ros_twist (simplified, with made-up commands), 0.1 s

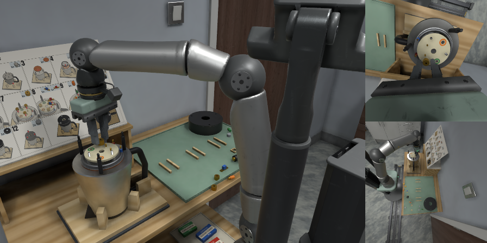R 418 241 238, 0 0 -100, -32 95 0, 23. Base. Camera -241 482 620, 70 -56 -45, -63 -78 0

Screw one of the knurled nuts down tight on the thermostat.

twist: {linear: {x: 0.000, y: 0.000, z: 0.000}, angular: {x: 0.00, y: 0.00, z: 0.00}}
gripper: {position: 0.023}
cmd_vel: {linear: {x: 0.000, y: 0.000}, angular: {z: 0.00}}
